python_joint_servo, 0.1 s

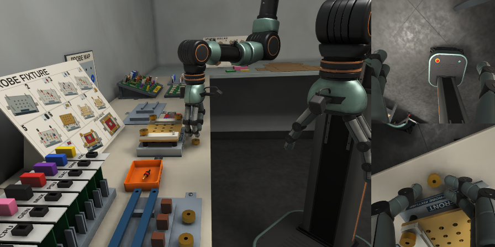R joints 9 -4 88 -4 -97 -30, 469 -213 51, 0 0 -100, 87 50 0, 32, tips 0 -25 145, 12 24 146, -12 24 146. L joints 13 -10 93 -10 -106 89, 484 183 114, 0 0 -100, 0 -100 0, 126, tips 0 75 145, 12 -74 147, -12 -74 147. Torso joints 880. Base. Camera 941 364 348, -56 -75 -35, -79 61 -5
right.servo_j([0.156, -0.070, 1.537, -0.073, -1.688, -0.518])
right.gripper.move(0.032)
right.move_thumb(0.000, -0.025, 0.145)
right.move_index(0.012, 0.024, 0.146)
right.move_middle(-0.012, 0.024, 0.146)
left.servo_j([0.229, -0.166, 1.630, -0.168, -1.857, 1.561])
left.gripper.move(0.126)
left.move_thumb(0.000, 0.075, 0.145)
left.move_index(0.012, -0.074, 0.147)
left.move_middle(-0.012, -0.074, 0.147)
torso.move(0.880)
base.move(0.000, 0.000, 0.000)

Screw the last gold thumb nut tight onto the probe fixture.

right.servo_j([0.160, -0.062, 1.481, -0.064, -1.637, -0.511])
right.move_thumb(0.000, -0.024, 0.145)
right.move_middle(-0.012, 0.023, 0.146)
